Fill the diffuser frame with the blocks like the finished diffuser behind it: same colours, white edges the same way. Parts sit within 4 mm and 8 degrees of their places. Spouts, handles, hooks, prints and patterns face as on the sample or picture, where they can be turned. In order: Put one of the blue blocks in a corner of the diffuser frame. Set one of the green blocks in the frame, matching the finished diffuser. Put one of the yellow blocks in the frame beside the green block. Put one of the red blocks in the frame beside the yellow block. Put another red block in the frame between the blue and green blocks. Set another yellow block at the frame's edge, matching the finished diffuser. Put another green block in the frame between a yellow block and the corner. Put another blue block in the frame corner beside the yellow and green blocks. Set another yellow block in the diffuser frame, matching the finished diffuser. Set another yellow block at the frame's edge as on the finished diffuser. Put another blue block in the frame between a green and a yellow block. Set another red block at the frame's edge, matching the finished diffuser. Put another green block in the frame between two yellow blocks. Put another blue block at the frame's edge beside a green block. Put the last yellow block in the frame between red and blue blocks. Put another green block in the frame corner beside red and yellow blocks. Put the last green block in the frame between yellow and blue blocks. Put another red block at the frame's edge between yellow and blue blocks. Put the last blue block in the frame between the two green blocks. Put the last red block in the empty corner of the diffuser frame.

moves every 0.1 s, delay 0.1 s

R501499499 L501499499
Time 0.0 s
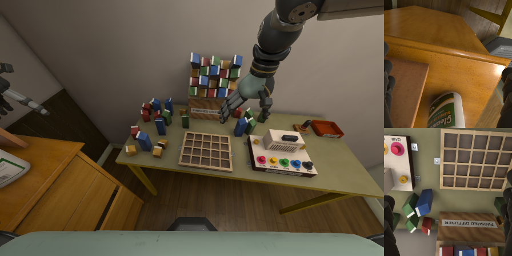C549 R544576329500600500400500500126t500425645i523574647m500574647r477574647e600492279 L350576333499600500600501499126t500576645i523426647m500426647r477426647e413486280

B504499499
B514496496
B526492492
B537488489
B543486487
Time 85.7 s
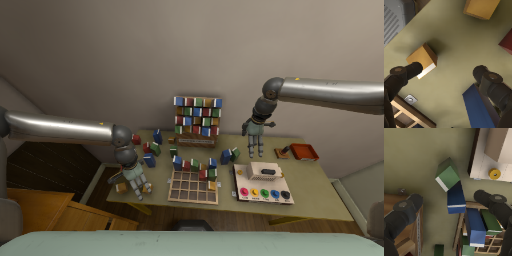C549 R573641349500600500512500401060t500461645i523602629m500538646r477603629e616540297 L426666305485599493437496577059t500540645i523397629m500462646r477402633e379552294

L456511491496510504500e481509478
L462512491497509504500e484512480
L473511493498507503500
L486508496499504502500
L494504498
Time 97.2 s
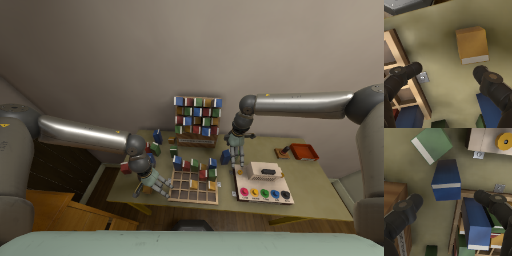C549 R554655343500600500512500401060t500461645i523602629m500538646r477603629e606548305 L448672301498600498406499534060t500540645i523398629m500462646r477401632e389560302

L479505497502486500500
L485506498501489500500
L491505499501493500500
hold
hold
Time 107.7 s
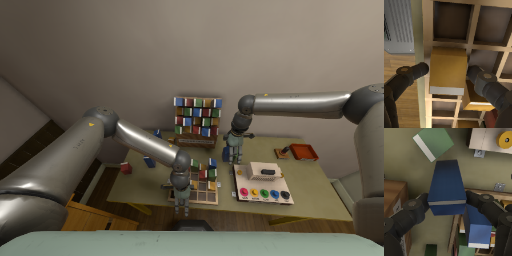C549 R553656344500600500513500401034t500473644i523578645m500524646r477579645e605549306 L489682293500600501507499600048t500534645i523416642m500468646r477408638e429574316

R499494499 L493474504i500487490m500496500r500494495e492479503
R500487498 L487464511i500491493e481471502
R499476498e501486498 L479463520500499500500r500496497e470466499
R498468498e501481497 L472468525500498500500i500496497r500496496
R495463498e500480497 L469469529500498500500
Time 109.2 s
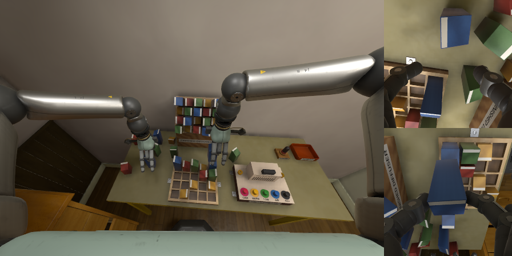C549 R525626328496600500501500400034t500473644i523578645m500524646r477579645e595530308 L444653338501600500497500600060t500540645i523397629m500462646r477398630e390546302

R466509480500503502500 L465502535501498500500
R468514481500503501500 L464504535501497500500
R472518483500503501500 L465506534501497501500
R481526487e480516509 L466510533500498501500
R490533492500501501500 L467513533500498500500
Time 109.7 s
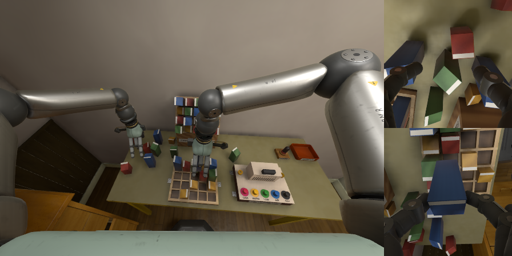C549 R507634318495600501495500400034t500473644i523578645m500524646r477579645e581535315 L424656358500600500493500600060t500540645i523397629m500462646r477398630e389548301

R497537497500501501500 L467514534501497500500e519512513
R501537499e499530505 L468514533
R502534498e500531503 L469515530501498501500e526523516
R501528498e498524503 L474516525500498501500e530531515
R501519498 L482513516e527526512
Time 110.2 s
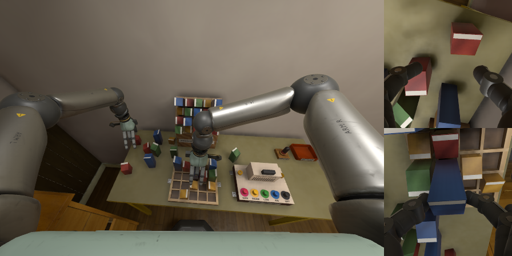C549 R506654317494600500494500400034t500473644i523578645m500524646r477579645e576549317 L406665376501600500489500599060t500540645i523397629m500462646r477398629e398556308

R501510499 L490508508501499501500
L496503503
R501500498 L500500499
L501499498
hold
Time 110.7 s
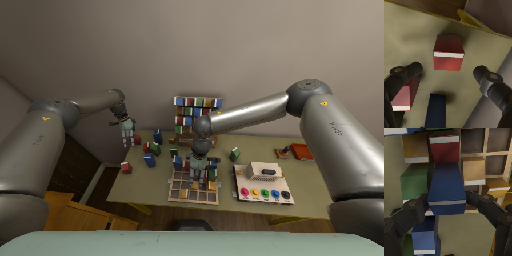C549 R506658317494600501494500400034t500473644i523578645m500524646r477579645e575553318 L402668380500600500488500599060t500540645i523397629m500462646r477398629e406563311

hold
hold
L502498497
R502498499 L503498497
L503498497
R502499499
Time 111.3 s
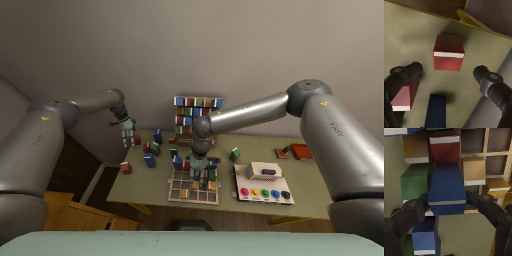C549 R506658317494600501494500400034t500473644i523578645m500524646r477579645e575553318 L402668380500600501487499599060t500540645i523397629m500462646r477398629e405563311

hold
hold
L501510499t500497500m500503500
L501520499t500494500m500506500
R501499499500500501500 L502521498t500490500m500509500
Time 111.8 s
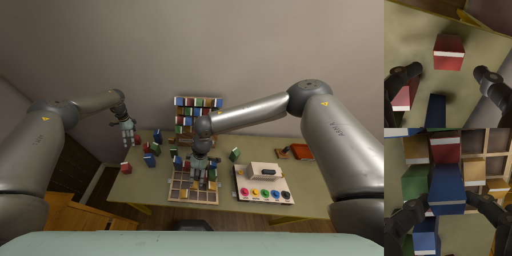C549 R506658317494600501494500400034t500473644i523578645m500524646r477579645e576553318 L402670380500600501487499599059t500540645i523397629m500462646r477398629e406564311

L501515499t500488500m500511500
R501500499500501501500 L501509498t500495500m500503500
L501504497t500494499i500501501m500510498r500501501
R501502499 Lt500487497i500504503m500521494r500505504
R501505498 Lt500478493i500506505m500533487r500506505
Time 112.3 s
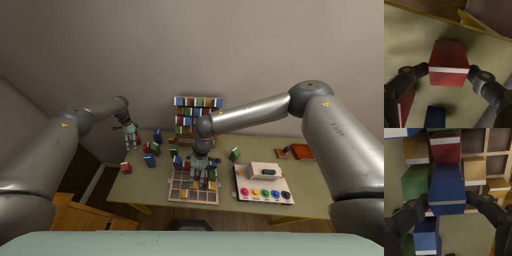C549 R506659317493600500493500400034t500473644i523578645m500524646r477579645e577553317 L403678380500600500488500599039t500530645i523397629m500472646r477398630e411571312

R500506498 L501495498t500477492i500506505m500532487r500506505
R500506499 L501491498t500476491i500506505m500532486r500506505
R501505499 L501484498i500506505r500507505
R501503499 L501478497i500507505m500533486r500507505
R501501499 L501477497t500477492i500507505r500507504
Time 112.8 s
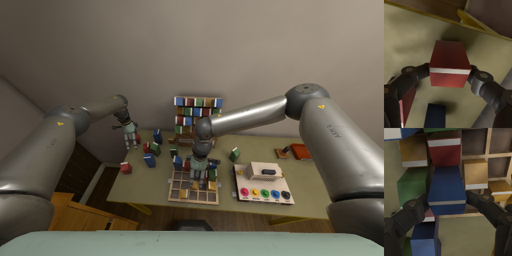C549 R506662317493600500494500400034t500473644i523578645m500524646r477579645e576556317 L403675380500600501488499599034t500527644i523405636m500476645r477406636e409568312

R501501499 L501481497i500504503r500507504
L501488498i500504502r500507504
Li500501501r500507504
Lr500507503
Li500502501
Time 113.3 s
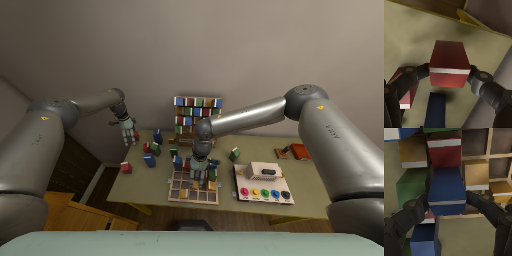C549 R506663317493600500493500400034t500473644i523578645m500524646r477579645e576556318 L403667381500600501487499599034t500527644i523413641m500475646r477417643e406562311

Rt500518495m500473489r500499500 L502498497i500501500r500504501
Rt500506499m500490498 L506494493
Rt500499500m500500501r500501500 L511488488i500502501
Rm500501500r500501500 L518480481501502500500i500505502
Rt500499500 L526475474
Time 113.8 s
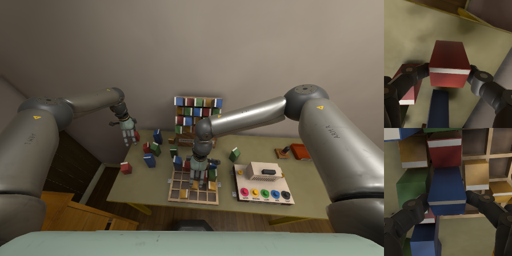C549 R506663317493600500494500400036t500472645i523578645m500526647r477578645e576556317 L405665378500600500487500599034t500527644i523414641m500475646r477423645e402560309

Rm500500499 L531474469500502500500
Rt500497500m500502500 L534476466499503500500i500504502
R501498499t500493500i500508496m500508500r500508496 L535478466499503499500
R501496499t500488500i500514492m500512500r500514492 L536479465499503499500
R501491499t500490500i500517489m500510500r500514492 L535481466499503500500e494488495
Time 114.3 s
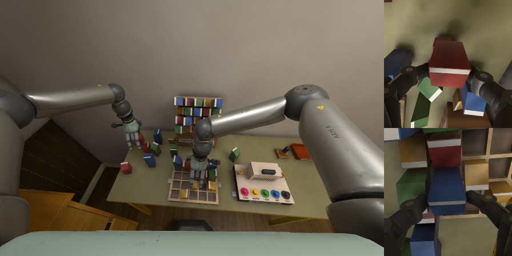C549 R506663317493600500493500400042t500468645i523579645m500529647r477580645e576556318 L421653362500600501492499600034t500527644i523421644m500475646r477423645e389550302

R502486500t500494500i500513491r500512492 L535480465500503500500e498487497
R508478503500503500500t500498500i500511492m500502500r500510493 L535481465
R517474507500506500500i500509494 L535482465499502500500
R528480514500511499500r500506495 L537486464499503500500
R538491519499515499500 L537492464499503500500e512491508
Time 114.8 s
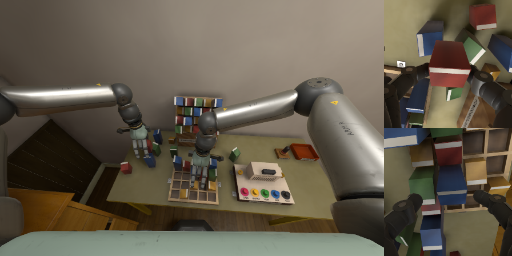C549 R510654319493600501489500401060t500460645i523600632m500538647r477598633e581550317 L440643343500600501497499600034t500527644i523422645m500475646r477423645e387544299

R543497522500517499500r500504496 L537497464499503500500e517488511
R544499522500518498500i500502498 L537499464500503500500e518493512
R543502522499517498500 L537502463500503500500e520501514
R541503523499517499500 L535507464499503499500e523506515
R542505523500518499500r500502498 L532518467499503499500
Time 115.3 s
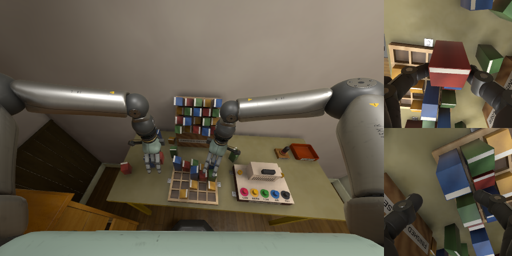C549 R532652331496600501459500409060t500460645i523601631m500538647r477599632e597548310 L459642324499600501503499600034t500527644i523422645m500475646r477423645e395541305

R542507522500517498500 L528529472
R543509523499517498500e513503492 L525537475500502500500
R542509523499517498500r500503498e512504493 L521539478
R537510520500516499500e509505494 L515538483500501500500e520536507
R532511516500513499500r500504496 L510536488e512535503
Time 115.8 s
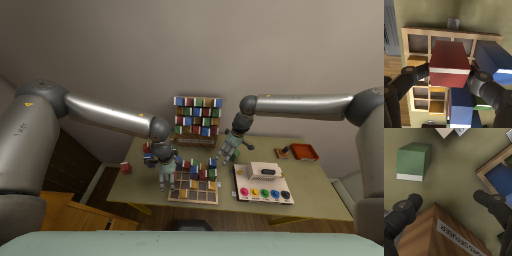C549 R555656345499600501431500428060t500460645i523601631m500538647r477598633e608550304 L474659309500600501507499600034t500527644i523422645m500475646r477423645e410552314

R521509511500509499500r500503497 L505527493e507523501
R511508506500505499500 L501517496e503513500
R504504502 L499507499e500504500
hold
hold
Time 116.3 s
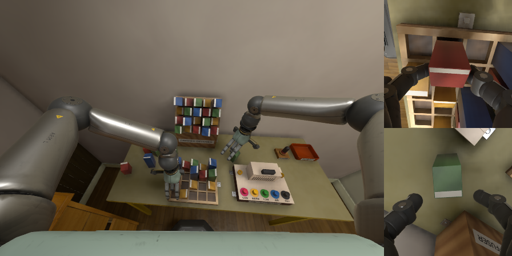C549 R566662350500600500421500439060t500460645i523601631m500538647r477602629e610553303 L477672306500600500508500600034t500527644i523422645m500475646r477423645e414564315

hold
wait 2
R498499498500501500500 L498499500
R497499498
R498499499
hold
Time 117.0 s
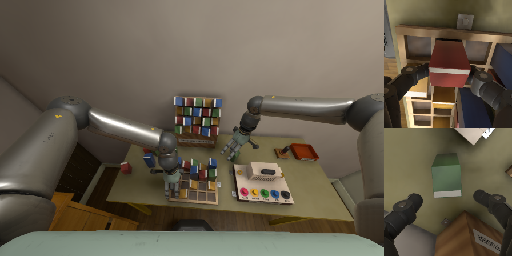C549 R566662350500600500421500439060t500460645i523601631m500538647r477602629e609553303 L477672306500600500507500600034t500527644i523422645m500475646r477423645e414563315

hold
R500511499t500502500i500502498m500498500
R501522499t500505500m500495500
R501522498t500509500m500491500 L500500499
R500516499t500511500m500489500
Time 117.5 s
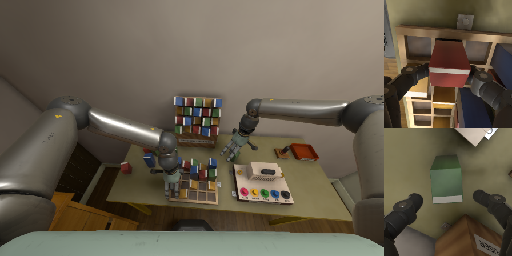C549 R566667350500600500421500439058t500461645i523600631m500537647r477602629e608556304 L477672307500600500508500600034t500527644i523422645m500475646r477423645e414563315

R499509499t500512500m500489500 L499501499
R499504499t500506499i500502498m500491498r500499501 L499501498499501499500
Rt500501500m500499500r500501500 L499503498
Rt500506498m500489497r500499501 L499505499500500500500
R500497499t500516495i500499501m500477492r500495504 L500506499
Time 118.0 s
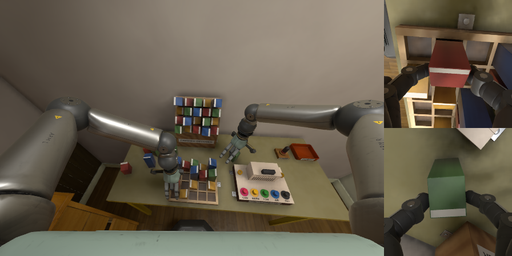C549 R566672350500600500421500439038t500471645i523600632m500526646r477602629e607559304 L477673306500600499508500600034t500527644i523422645m500475646r477423645e413564314

R500492499t500524492i500496503m500465485r500493506 L500506499
R499485499i500494505r500493505 L499505499
R499479499t500523492i500493505r500495503 L499504499
R499477498t500523492i500493505r500496503
R499480498 L499501498
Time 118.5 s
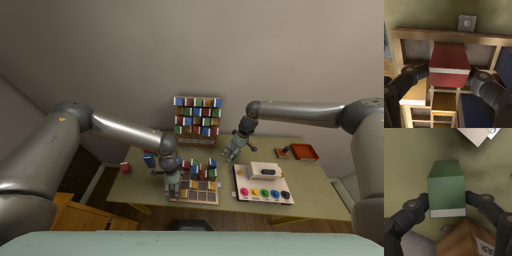C549 R566666350500600500421500439034t500473644i523594636m500524646r477590639e609556303 L477676306500600500508500600034t500527644i523422645m500475646r477423645e414567314

R500488499i500494504r500501499
hold
hold
Rr500497502
Rr500495503
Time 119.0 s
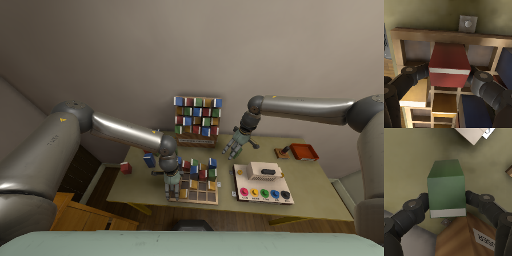C549 R566661350500600500421500439034t500473644i523586642m500524646r477589640e610554303 L477677306500600500508500600034t500527644i523422645m500475646r477423645e414567314

hold
Rr500498501
Rr500499500 L499500499
hold
Rr500498501
Rr500496502
hold
Lt500488497m500518495
Lt500501500m500501500
Lm500499500
hold
Lt500501500
Li500498499m500499500r500498499
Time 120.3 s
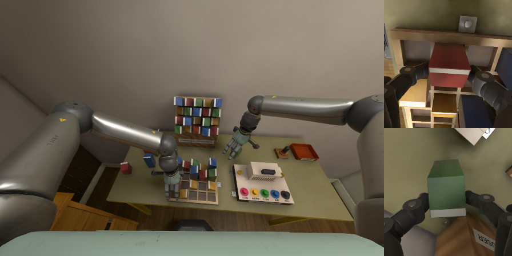C549 R566661350500600500421500439034t500473644i523586642m500524646r477580644e610554303 L477677306500600500508500600038t500529644i523422645m500473646r477423645e414567314

L500499499t500505500i500496498m500495500r500495498
L500497499t500510500i500486492m500490500r500485493
R498497498500499500500 L500493499t500511500i500484491m500489500r500485492
R495494495500498499500 L499489499t500508500i500484490m500492500r500484490
R489489490500495499500 L498478501500501500500t500504500i500488491r500489492
R483483484500492500500 L497464504500503500500i500493494r500491493
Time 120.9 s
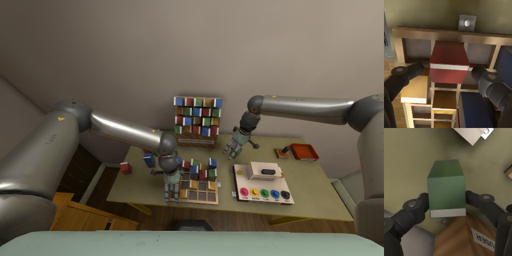C549 R565660350501600500421500438034t500473644i523586642m500524646r477580644e610553303 L477674306500600500508500600058t500539644i523406636m500463646r477407637e413565314

R478479480500491500500e496488502 L494456509500506500500i500495495r500495495
R476476478500490500500e494485503 L490457517500511500500r500497497
R474474477500488500500 L487465524500515500500r500498498
R474474477499488499500 L486479528500517500500
R473475477499488499500 L485490530501518500500e491486495
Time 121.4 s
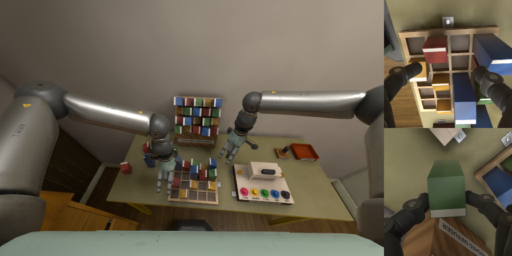C549 R554649340500600500434501425034t500473644i523586642m500524646r477580644e609546303 L473654314500600500524500597060t500540644i523398629m500462646r477398630e407550313

R473476477499488500500e486479506 L484497530501518500500i500499500
R473478476499488500500e484475506 L485500530500517500500
R472481474500487500500e481481507 L485501529500517500500
R471485472499486499500 L485501530501518500500
R470488473499486499500e477488510 L485501529501518500500
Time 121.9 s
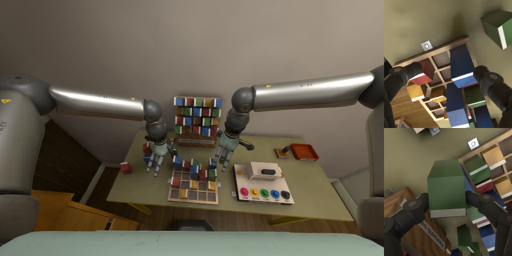C549 R539637327501600500454501411034t500473644i523586642m500524646r477580644e601536306 L465652331500600499555500584060t500540644i523397629m500462646r477398629e403545310

R469491473500487500500e471483509 L485501529500518500500
R469494473500486500500e468484509 L486501530501518500500
R469498472499486500500e467492510 L485501530501518500500
R470501472499486500500 L485501529501518500500
R475507476500488500500 L486501530501518500500
